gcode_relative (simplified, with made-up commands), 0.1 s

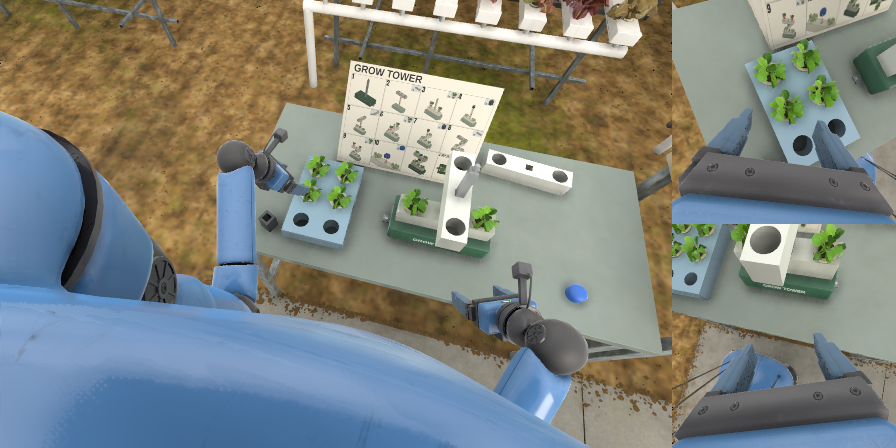R 350 -196 204, 47 25 -85, 48 -88 0, 80. L 507 306 155, 47 -25 -85, -46 -89 0, 85. Base. Camera 88 22 891, 41 16 -90, 36 -93 0

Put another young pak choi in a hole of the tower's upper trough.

T2 G91 G1 X4.7 Y-3.2 Z-6.8 A0.1 B0.3 C-1.5 S85.0
